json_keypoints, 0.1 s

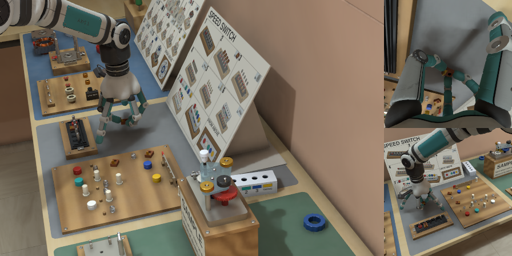R 636 419 825, 0 0 -100, 83 -55 0, 21, tips 0 -18 132, 101 -33 138, 11 15 133, -11 15 133, -103 -34 138. Camera 334 -1027 1642, 28 82 -50, 93 -35 -6
{"arm": {"points": [636.2, 418.5, 945.5, 619.5, 429.9, 825.5, 653.5, 407.3, 825.5], "thumb": [0.0, -18.2, 132.3], "index": [101.4, -33.2, 137.7], "middle": [10.7, 14.9, 133.1], "ring": [-11.1, 15.0, 132.8], "little": [-102.5, -33.7, 137.6]}}

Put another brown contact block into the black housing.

{"arm": {"points": [595.0, 408.4, 961.3, 584.1, 415.3, 841.3, 606.1, 401.5, 841.3], "thumb": [0.0, -16.1, 131.2], "index": [101.5, -33.4, 137.5], "middle": [9.1, 12.7, 131.9], "ring": [-9.9, 13.6, 131.9], "little": [-101.8, -33.7, 138.1]}}
